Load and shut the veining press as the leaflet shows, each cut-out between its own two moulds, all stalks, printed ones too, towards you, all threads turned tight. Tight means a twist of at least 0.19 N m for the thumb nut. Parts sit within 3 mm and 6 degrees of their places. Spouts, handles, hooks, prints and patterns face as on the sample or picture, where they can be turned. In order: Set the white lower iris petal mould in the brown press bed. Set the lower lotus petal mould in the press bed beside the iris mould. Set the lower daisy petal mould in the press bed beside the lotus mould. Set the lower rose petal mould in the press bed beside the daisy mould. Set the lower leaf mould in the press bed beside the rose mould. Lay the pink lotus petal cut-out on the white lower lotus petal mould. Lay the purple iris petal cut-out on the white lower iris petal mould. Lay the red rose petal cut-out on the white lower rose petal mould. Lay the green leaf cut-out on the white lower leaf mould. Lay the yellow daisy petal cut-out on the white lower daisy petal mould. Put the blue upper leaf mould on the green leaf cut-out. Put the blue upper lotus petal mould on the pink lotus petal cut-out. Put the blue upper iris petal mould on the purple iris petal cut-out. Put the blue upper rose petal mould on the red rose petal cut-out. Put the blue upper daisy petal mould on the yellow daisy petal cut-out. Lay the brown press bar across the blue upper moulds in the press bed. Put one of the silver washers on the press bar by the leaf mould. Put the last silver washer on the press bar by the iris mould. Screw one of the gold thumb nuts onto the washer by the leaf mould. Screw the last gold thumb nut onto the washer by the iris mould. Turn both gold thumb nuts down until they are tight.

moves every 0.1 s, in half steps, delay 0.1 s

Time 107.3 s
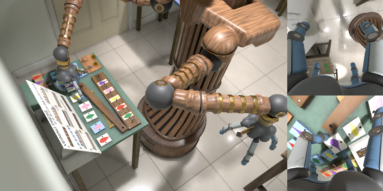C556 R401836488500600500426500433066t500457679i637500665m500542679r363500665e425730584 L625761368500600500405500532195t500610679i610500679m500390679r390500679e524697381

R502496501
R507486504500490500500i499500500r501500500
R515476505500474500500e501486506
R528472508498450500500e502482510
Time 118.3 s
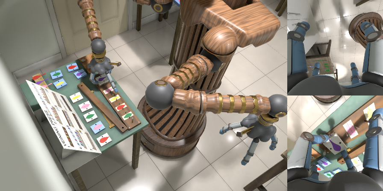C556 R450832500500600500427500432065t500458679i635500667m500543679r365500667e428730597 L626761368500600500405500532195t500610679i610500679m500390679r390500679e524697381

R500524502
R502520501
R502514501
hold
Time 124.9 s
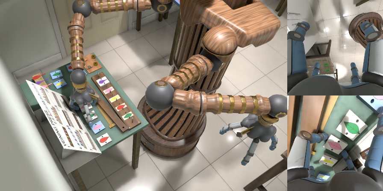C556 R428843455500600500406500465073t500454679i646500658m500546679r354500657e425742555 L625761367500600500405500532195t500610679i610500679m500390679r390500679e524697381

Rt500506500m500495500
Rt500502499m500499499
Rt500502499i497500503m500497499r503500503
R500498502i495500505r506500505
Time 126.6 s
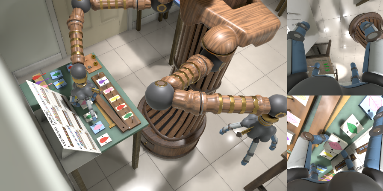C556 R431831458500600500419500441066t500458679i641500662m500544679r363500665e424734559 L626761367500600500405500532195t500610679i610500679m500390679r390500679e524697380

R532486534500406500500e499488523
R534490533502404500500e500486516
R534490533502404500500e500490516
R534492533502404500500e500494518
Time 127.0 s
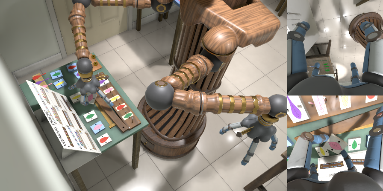C556 R438829464499600500478500402066t500458679i641500662m500544679r363500665e424730565 L625761368500600500405500532195t500610679i610500679m500390679r390500679e524697381

R534494533500406498500e501492520
R534496533500406498500e501488520
R534496533500404500500e501490514
R534498533502404500500e500494516
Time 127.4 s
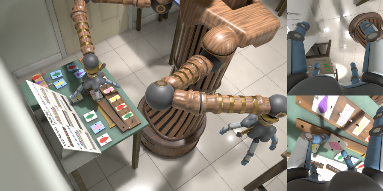C556 R445828471500600499549500413066t500458679i641500662m500544679r363500665e424728570 L625761368500600500405500532195t500610679i610500679m500390679r390500679e524697381

R534498533502406500500e501492512
R536498533500406500500e501486514
R536500533500406500500e501488514
R534500531500406500500e501494514
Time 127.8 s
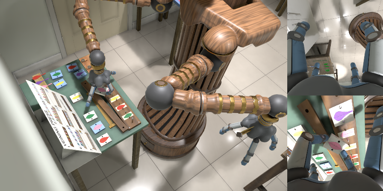C556 R453828478500600500594500467066t500458679i641500662m500544679r363500665e425725573 L625761368500600500405500532195t500610679i610500679m500390679r390500679e524697381

R531502530502410500500e500494510
R527504527502426500500e500490508
R521506522500444498500e501494506
R514510515500464498500e501506504
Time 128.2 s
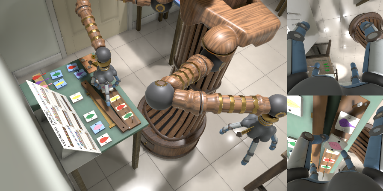C556 R459829483500600500596500528066t500458679i641500662m500544679r363500665e425723575 L625761368500600500405500532195t500610679i610500679m500390679r390500679e524697381

R506510507500482500500
R503506503500494500500
hold
R502500501500500500500
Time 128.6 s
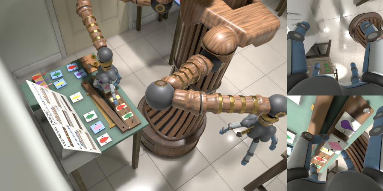C556 R460831485500600500591500540066t500458679i641500662m500544679r363500665e425724575 L625761368500600500405500532195t500610679i610500679m500390679r390500679e524697381

hold
hold
hold
R500508502
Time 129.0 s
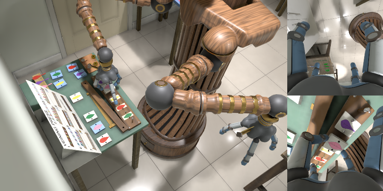C556 R461831485500600500591500540066t500458679i641500662m500544679r363500665e425724575 L625761368500600500405500532195t500610679i610500679m500390679r390500679e524697381

R500518502
R500524502
R500524502
R500518502
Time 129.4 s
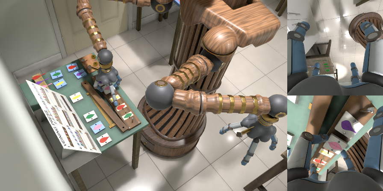C556 R460836484500600500591500540066t500458679i641500662m500544679r363500665e424728575 L625761368500600500405500532195t500610679i610500679m500390679r390500679e524697381

R500514502
hold
hold
hold
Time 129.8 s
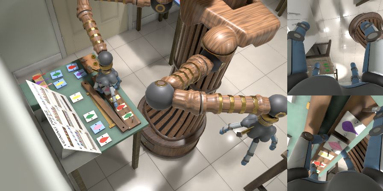C556 R460838484500600500591500540066t500458679i641500662m500544679r363500665e424729574 L625761368500600500405500532195t500610679i610500679m500390679r390500679e524697381

hold
Rt500501500m500498500r498500499
Rt500499500m500499500r499500500
Rm500501500
Rt500498500m500502500
Rt500498500m500503500
Rt500497500m500503500
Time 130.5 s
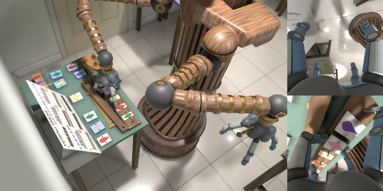C556 R460838484500600500591500540071t500456679i641500662m500546679r363500665e424729574 L625761368500600500405500532195t500610679i610500679m500390679r390500679e524697381

Rt500496500i502500498r496500497
Ri504500497r493500494
Ri504500496
Ri504500496r495500495
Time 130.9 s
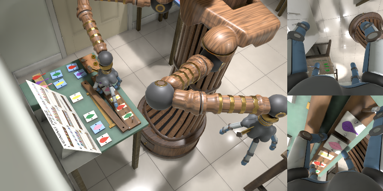C556 R460838484500600500591500540076t500452679i643500660m500548679r358500661e424729574 L625761368500600500405500532195t500610679i610500679m500390679r390500679e524697381

R500490502r496500497
R499472502i502500498
R476462495e501470506
R437462484e502472508
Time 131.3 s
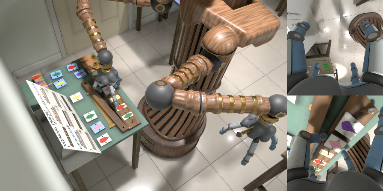C556 R458833484500600500591500540077t500452679i646500658m500548679r354500658e425725575 L625761368500600500405500532195t500610679i610500679m500390679r390500679e524697381

R404472475500498500500e501484506
R387484471e500496500
R382492468499490502500e499506488
R382500468497472505500e498510484
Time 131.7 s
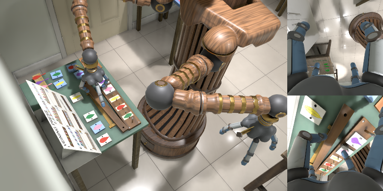C556 R435829477500600500590500544077t500452679i646500657m500548679r354500658e425724575 L625761368500600500405500532195t500610679i610500679m500390679r390500679e524697381

R391508472496460507500e497520486
R406514476494458508500e497524488
R432522483496468507500e498522484
R463528492497482505500e499522486
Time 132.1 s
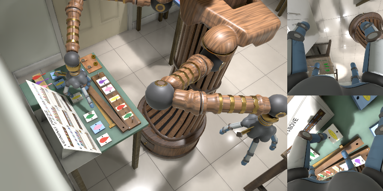C556 R414832472498600497574504567077t500452679i646500657m500548679r354500658e424728572 L625761368500600500405500532195t500610679i610500679m500390679r390500679e524697381

R485520497499492502500e499516496
R496510501
R500502502499500502500
hold
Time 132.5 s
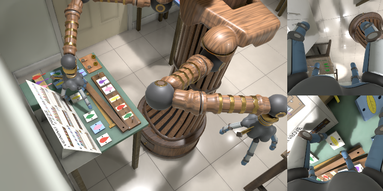C556 R412835471497600496572505570077t500452679i646500657m500548679r354500658e424729572 L625761368500600500405500532195t500610679i610500679m500390679r390500679e524697381

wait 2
Rt500503500m500498500
Rt500503499i498500502m500495499r502500502
R502502501t500502500i500500501m500498500r500500499
R502514501
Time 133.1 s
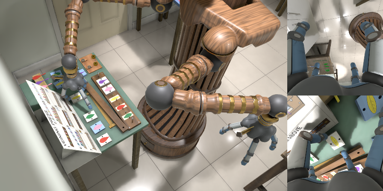C556 R412835471496600496572505569071t500454679i645500658m500545679r355500658e424729572 L625761368500600500405500532195t500610679i610500679m500390679r390500679e524697381

R502526501m500501500r499500499
R500526502i500500499r497500497
R500520502i502500498r497500497
R505510505i504500497r495500496
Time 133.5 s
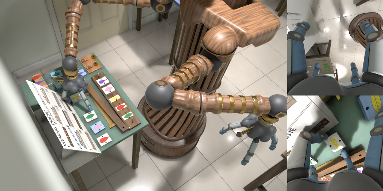C556 R412840471496600496572505569072t500454679i643500660m500545679r358500661e424733571 L625761368500600500405500532195t500610679i610500679m500390679r390500679e524697381

R510502506501500498500r497500497
R510496508503500497500i502500498r496500496
R510496506503500497500r499500499
R505500503503500497500r499500499
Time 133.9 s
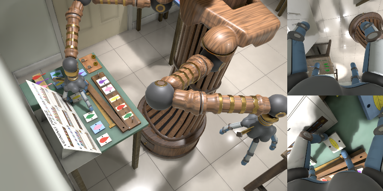C556 R414841472498600498572503569072t500454679i646500657m500545679r355500658e424733571 L625761368500600500405500532195t500610679i610500679m500390679r390500679e524697381

R500504500
R498508500501500498500
R499508502
hold
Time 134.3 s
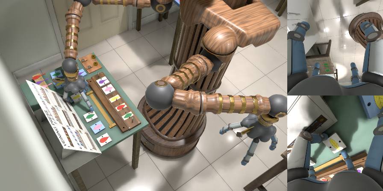C556 R414842472500600500572500569072t500454679i646500658m500546679r354500657e424735570 L625761368500600500405500532195t500610679i610500679m500390679r390500679e524697381

hold
hold
hold
Rt500504500m500497500
Rt500506500m500495500
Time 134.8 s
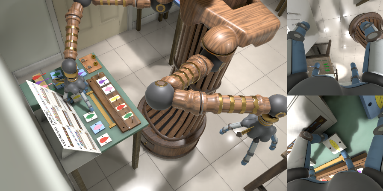C556 R414842472500600500572500569070t500455679i646500658m500545679r354500657e424735570 L625761368500600500405500532195t500610679i610500679m500390679r390500679e524697381

Rt500506500m500495500
Rt500502499m500499499
R500496502t500502498i497500503m500496498r503500503
R500486502i495500505r505500505e498488492
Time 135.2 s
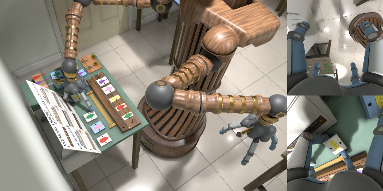C556 R414842472500600500572500570066t500458679i646500658m500544679r355500658e424735570 L625761368500600500405500532195t500610679i610500679m500390679r390500679e524697381

R500474502t500503499m500495499r507500506
R502468501i498500502r503500503
R502470501
R500482502i499500500m500496499r501500501
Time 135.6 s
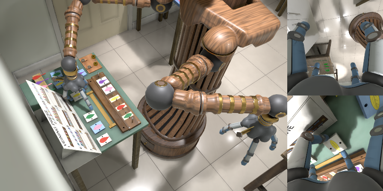C556 R414836472500600499572501569065t500458679i642500661m500543679r359500662e424730570 L626761368500600500405500532195t500610679i610500679m500390679r390500679e524697381

Rr501500500
hold
hold
hold
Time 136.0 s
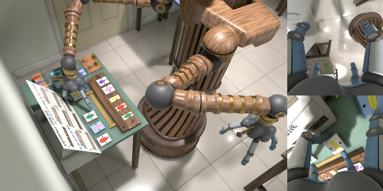C556 R414836472500600500572500569065t500458679i635500666m500543679r365500667e424730570 L625761368500600500405500532195t500610679i610500679m500390679r390500679e524697381

hold
R502498501
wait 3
R511484502
R523472501
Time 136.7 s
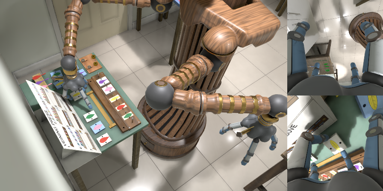C556 R415835472500600500572500569065t500458679i635500667m500543679r366500667e424730570 L625761368500600500405500532195t500610679i610500679m500390679r390500679e524697381

R551468500
R582470498e501478494
R602476497e501478485
R614484496502500500500e500486475
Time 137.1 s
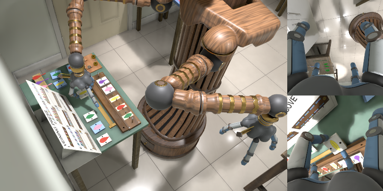C556 R430829471499600499572501569065t500458679i635500667m500543679r366500667e424724570 L626761368500600500405500532195t500610679i610500679m500390679r390500679e524696380

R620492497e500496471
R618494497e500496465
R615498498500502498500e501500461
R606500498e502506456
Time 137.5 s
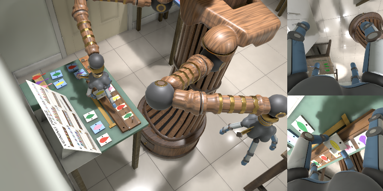C556 R456828470499600500573501569065t500458679i635500667m500543679r366500667e425723563 L626761368500600500405500532195t500610679i610500679m500390679r390500679e524697381

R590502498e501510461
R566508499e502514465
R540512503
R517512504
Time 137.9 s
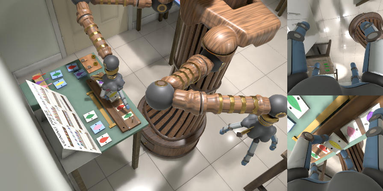C556 R471829469499600500573501569060t500460678i635500667m500540678r366500667e425724556 L626761367500600500405500532195t500610679i610500679m500390679r390500679e524697381

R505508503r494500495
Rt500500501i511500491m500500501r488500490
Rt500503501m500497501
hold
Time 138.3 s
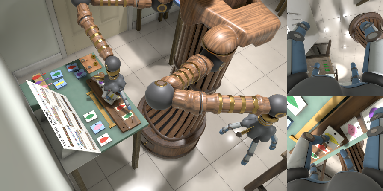C556 R471831469500600500573500569058t500462679i642500661m500539679r359500662e425725556 L625761368500600500405500532195t500610679i610500679m500390679r390500679e524697381

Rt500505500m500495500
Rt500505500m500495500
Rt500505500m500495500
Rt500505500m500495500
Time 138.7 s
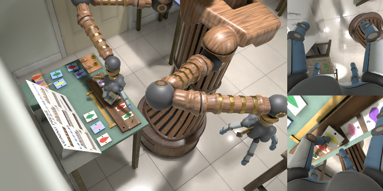C556 R471831469500600500573500569046t500468679i646500658m500533679r356500660e425725556 L625761368500600500405500532195t500610679i610500679m500390679r390500679e524697381

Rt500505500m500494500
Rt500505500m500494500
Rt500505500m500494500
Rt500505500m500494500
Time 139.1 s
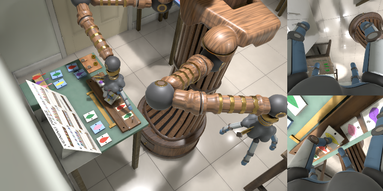C556 R471831469500600500573500569033t500474679i646500658m500527679r356500660e425725556 L625761367500600500405500532195t500610679i610500679m500390679r390500679e524697381

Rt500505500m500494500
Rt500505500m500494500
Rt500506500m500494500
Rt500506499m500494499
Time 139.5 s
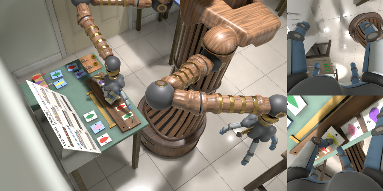C556 R471830469500600500573500569022t500479680i646500658m500521680r356500660e425725556 L625761367500600500405500532195t500610679i610500679m500390679r390500679e524697381

Rt500498499m500501499r497500497
R500500502501500498500t500490499m500508498
R498500500503498495500t500482499m500516498
R496498499503496493500t500483500m500518500
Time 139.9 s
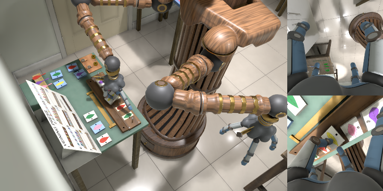C556 R471830469501600501572498569037t500471679i646500658m500527678r357500660e425726556 L625761368500600500405500532195t500610679i610500679m500390679r390500679e524697381

R496496499502494491500t500484500m500518501
R494494499506494488500t500489500m500514501r496500496
R491492498507492486500
R488492494508490482500
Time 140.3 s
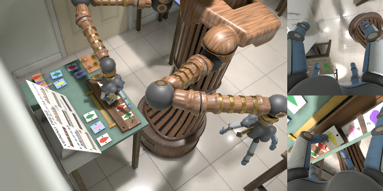C556 R470829468510599505568490572072t500454679i646500658m500545679r357500660e425728556 L626761368500600500405500532195t500610679i610500679m500390679r390500679e524697381

R488492494508490482500
R489494496510490481500
R489494496510490483500e502514481
R489494496509490486500e502510481
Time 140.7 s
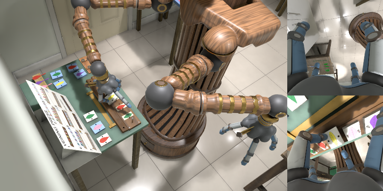C556 R467828467523596513560475576074t500454679i646500658m500547679r357500660e425731554 L625761368500600500405500532195t500610679i610500679m500390679r390500679e524697381

R491494498507492488500e501514479
R495494497506494488500e502512481
R496496499504494491500
hold
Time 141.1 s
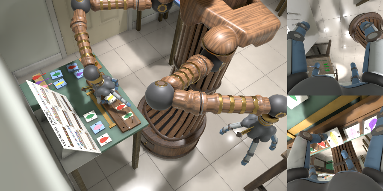C556 R466827466531593519553467578074t500454679i646500658m500547679r357500660e425733551 L625761367500600500405500532195t500610679i610500679m500390679r390500679e524697381

hold
hold
R500492502501514504500t500504500m500495500r497500498
R501486504500530508500
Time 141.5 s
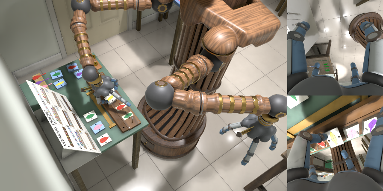C556 R466827466531593519556466576072t500455679i646500658m500546679r356500659e425733552 L625761367500600500405500532195t500610679i610500679m500390679r390500679e524697381

R501484506499552513500t500500501m500499499
R501488506500572516500t500506498i498500501m500489496r502500501e498466535
R501492504503580520500t500502500i500500499m500499500r499500499e500456527
R503494503506578519500t500505498i499500500m500494498r501500501e501458514
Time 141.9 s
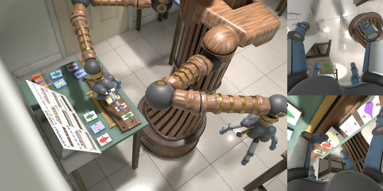C556 R466824466524597506588475539059t500460678i644500659m500538677r356500659e425725559 L625761368500600500405500532195t500610679i610500679m500390679r390500679e524697381

R503496503508578517500t500510497i495500504m500487496r505500504
R500498502512578516500t500498501i502500499m500503501r499500499e504466489
R500500502513580513500i502500498m500507503e506464480
R500498502517584510500i503500497r496500497
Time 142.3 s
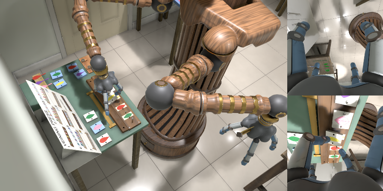C556 R466824466515599502597486480058t500460678i645500658m500538678r356500659e425717557 L626761367500600500405500532195t500610679i610500679m500390679r390500679e524697381

R503502503519584510500i501500499e507476468
R502504501518578506500
R500506500517570504500e505492470
R499510502513552501500
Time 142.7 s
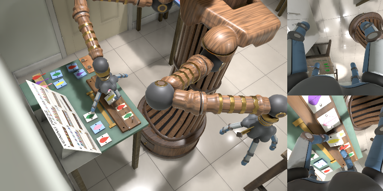C556 R466825466513599508569497428064t500458679i646500657m500541679r354500657e427713551 L626761367500600500405500532195t500610679i610500679m500390679r390500679e524697381

R500512502508534500500
R501508504504516499500
hold
R500498502500500500500
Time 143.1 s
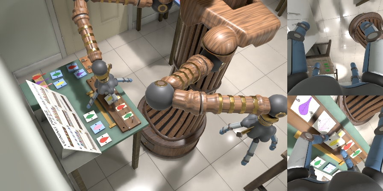C556 R465827467514598510557500418064t500458679i646500657m500541679r354500657e427714550 L625761368500600500405500532195t500610679i610500679m500390679r390500679e524697381

hold
R502500501
R501510504e499506496
R501520504e499510494
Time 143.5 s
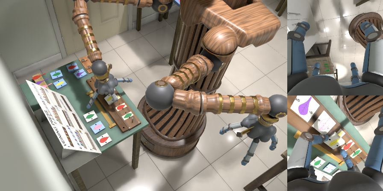C556 R466828467514598510556500417064t500458679i646500657m500541679r354500657e427714549 L626761367500600500405500532195t500610679i610500679m500390679r390500679e524697381

R500524502e498518492
R500522502498498500500e499518494
R501518504
R501514504500500500500
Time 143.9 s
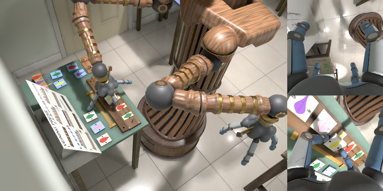C556 R466833467514598510557500418064t500458679i646500657m500541679r354500657e427717548 L625761367500600500405500532195t500610679i610500679m500390679r390500679e524697381

R500508502
hold
hold
Rt500502500m500498500
Rt500505500m500495500
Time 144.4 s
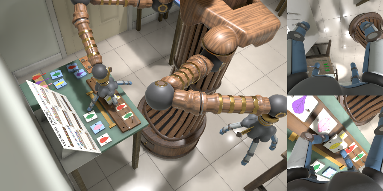C556 R466834466514598510557500418063t500459679i646500657m500541679r354500657e427718548 L625761367500600500405500532195t500610679i610500679m500390679r390500679e524697381

Rt500505500
Rt500505500m500495500
Rt500505500m500495500
Rt500501499m500498499
